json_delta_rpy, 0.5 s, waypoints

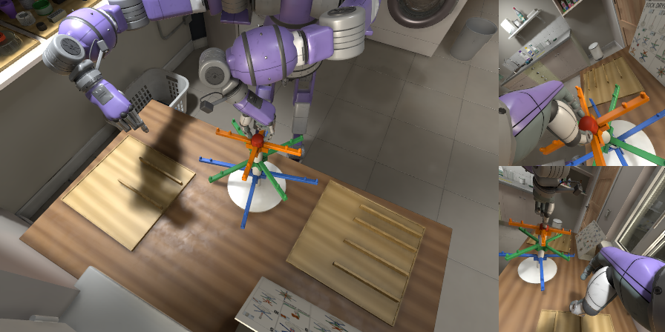R 479 -384 317, -11 24 -97, 68 73 10, 29, tips 15 16 125, 15 77 125, 6 43 74, -10 40 66. L 468 -62 298, 0 0 -100, -10 -100 0, 17, tips 15 -24 124, 15 -68 126, 6 -44 74, -10 -40 66. Base. Camera 930 -16 918, -51 -8 -86, -14 99 -1

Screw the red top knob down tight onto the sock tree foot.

{"right": {"position": {"x": -0.2, "y": -0.2, "z": -0.3}, "thumb": {"thumb_x": 0.1, "thumb_y": -0.2, "thumb_z": 0.0}, "index": {"index_x": -0.3, "index_y": 0.7, "index_z": 0.1}, "middle": {"middle_x": 0.0, "middle_y": 0.8, "middle_z": 0.1}, "ring": {"ring_x": 0.0, "ring_y": 0.0, "ring_z": 0.4}}, "left": {"position": {"x": 0.9, "y": -0.5, "z": -0.4}, "rotation": {"roll": 0.1, "pitch": 0.0, "yaw": -51.7}, "grip": 0.01, "thumb": {"thumb_x": 0.5, "thumb_y": -11.3, "thumb_z": -2.9}, "index": {"index_x": 1.7, "index_y": 13.0, "index_z": -3.5}, "middle": {"middle_x": 0.0, "middle_y": 0.0, "middle_z": -2.5}, "ring": {"ring_x": 0.0, "ring_y": 0.0, "ring_z": -2.5}}}
